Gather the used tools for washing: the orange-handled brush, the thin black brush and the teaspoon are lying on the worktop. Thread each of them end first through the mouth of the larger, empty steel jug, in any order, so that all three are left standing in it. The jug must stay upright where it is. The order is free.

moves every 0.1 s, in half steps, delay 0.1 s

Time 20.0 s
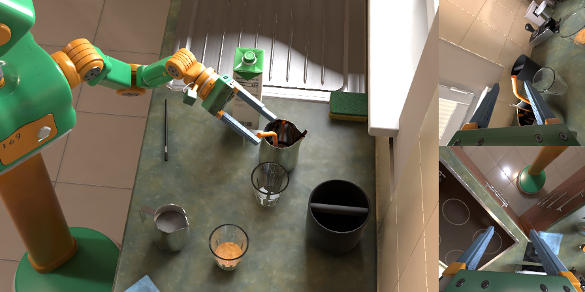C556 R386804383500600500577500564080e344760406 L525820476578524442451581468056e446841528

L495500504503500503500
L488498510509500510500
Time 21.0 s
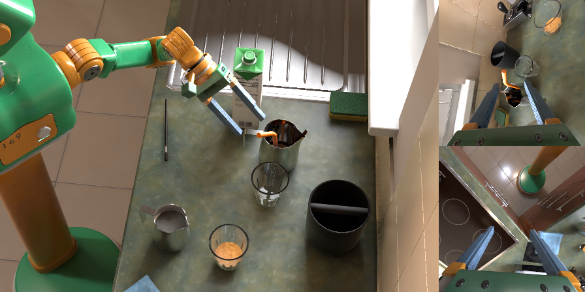C556 R386804383500600500577500564080e344760406 L516821481563568461424565491056e465819535

L467514510526498525500e526430511
L464516511526496525500e521426508
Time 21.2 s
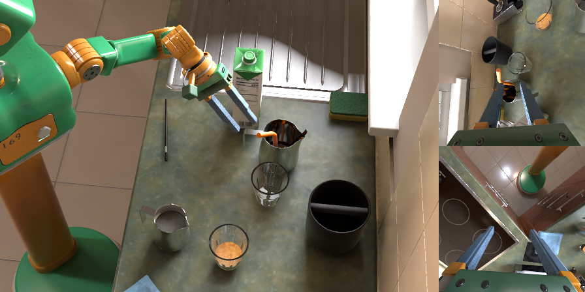C556 R386804383500600500577500564080e344760406 L513823482556577469419558497024e468811536

L460520512526496525500e516436506
L454524514525496526500
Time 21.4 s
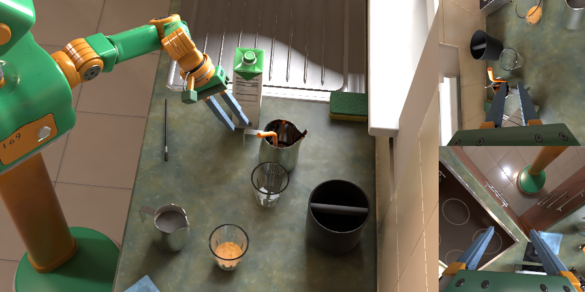C556 R386804383500600500577500564080e343760406 L509825483549584478414550500024e470804536

L448528516525494526500
L443532519525494526500
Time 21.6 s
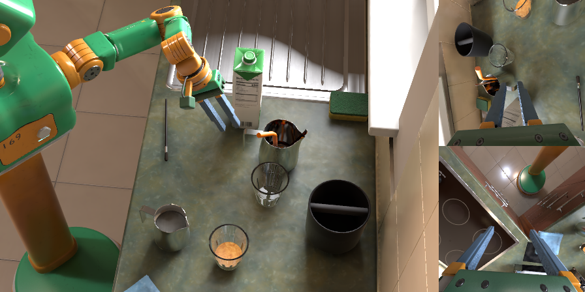C556 R386804383500600500577500564080e344760407 L503828485541590488409541502024e471798536

L437538521525496526500
L431544521526494525500
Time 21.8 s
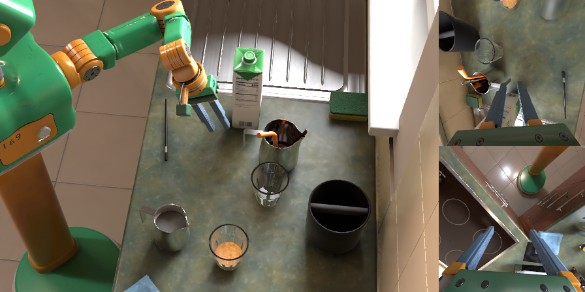C556 R386804383500600500577500564080e344760407 L497832487532595498406532504024e471794535

L426548524525494526500
L420550526523494527500
